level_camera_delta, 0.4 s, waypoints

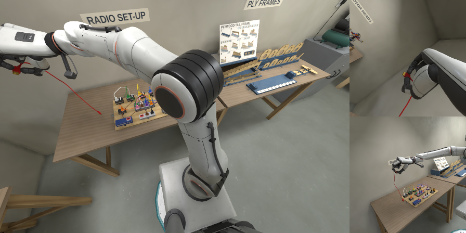R -571 246 385, -75 65 9, -64 -69 -33, 2, tips 24 50 155, 26 83 156, 9 64 89, -14 61 79, -31 59 72. Base. Camera 714, 0 81 58, 100 0 0

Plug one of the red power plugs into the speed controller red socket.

R553645509502489457498t501508496i501493497m500500500r500500500l501500500
